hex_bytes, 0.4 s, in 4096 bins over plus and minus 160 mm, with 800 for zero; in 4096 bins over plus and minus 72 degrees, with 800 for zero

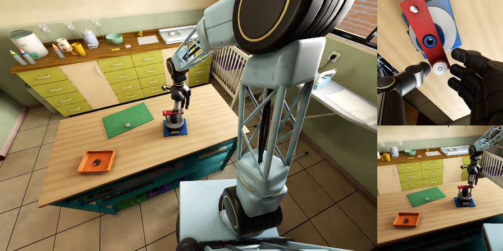R -49 589 586, 0 100 1, 30 -1 95, 34, tips 0 -29 175, 30 27 178, 0 28 178, -30 27 178. Camera 784, 0 79 61, 100 0 0

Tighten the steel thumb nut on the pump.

7FA8008028067F846DD328008338008007C58018007BB7FB8007C5801
